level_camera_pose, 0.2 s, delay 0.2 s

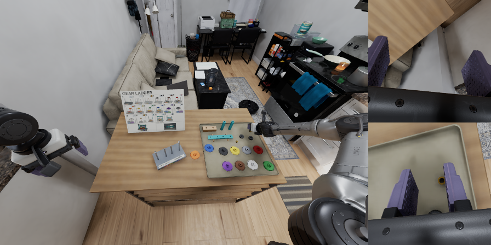R 480 680 535, 1 73 69, 100 0 -2, 36. L -378 375 161, 0 100 0, -77 0 -64, 94. Base. Head -40 50. Camera 751, 0 77 64, 100 0 0
R620670384501573569600500498036 L406594290500600500423500436094 B500500500 E500500

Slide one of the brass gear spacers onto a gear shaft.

R624673385503571570600500496036 L405594290
